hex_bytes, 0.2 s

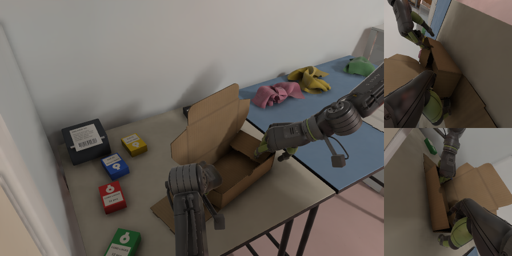R 201 562 628, -18 91 36, -98 -18 -1, 35, tips 15 14 124, 14 83 125, 6 44 74, -10 40 66, -21 40 59. L 0 614 547, -33 87 36, -76 -2 -65, 0, tips 10 -33 109, 20 -45 105, 6 -46 63, -10 -43 53, -22 -42 50. Base. Camera 616, -2 59 81, 100 3 0

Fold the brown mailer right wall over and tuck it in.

7D08218167868526B5DB080686A7EE80C7927F88008017E68007FF7E57FE8007DF800800800800800800FFF800800800800800800800800800800800800800800800800800800
